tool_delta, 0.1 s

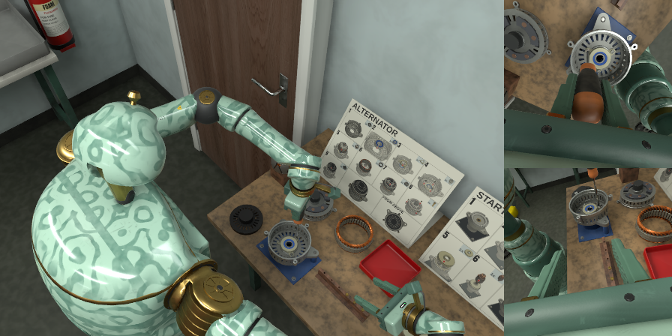R 260 1060 413, -58 48 66, 76 1 66, 60. L 102 1059 648, -1 100 2, -51 1 -86, 29. Base. Camera 1283, -2 80 60, 100 3 0

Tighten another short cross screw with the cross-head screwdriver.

R500500500 L500500502501500558471 B500500500
